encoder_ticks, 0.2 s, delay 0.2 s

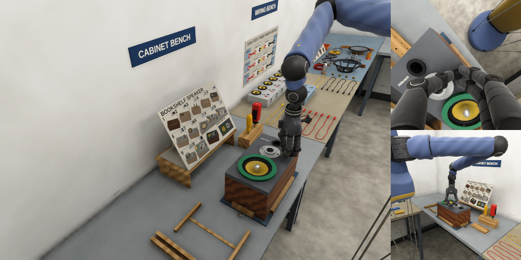R joints 97 52 -118 137 -69 -12 47, 488 -254 213, -1 3 -100, -55 84 3, 6, tips 0 -15 175, 15 16 177, -15 11 177. Torso joints 901. Base. Camera 437 629 890, 40 -73 -56, -90 -44 -6
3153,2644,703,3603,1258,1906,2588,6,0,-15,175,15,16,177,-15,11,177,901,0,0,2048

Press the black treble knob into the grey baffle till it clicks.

3149,2658,707,3597,1271,1917,2567,0,0,10,162,15,-7,166,-15,-7,169,901,0,0,2048
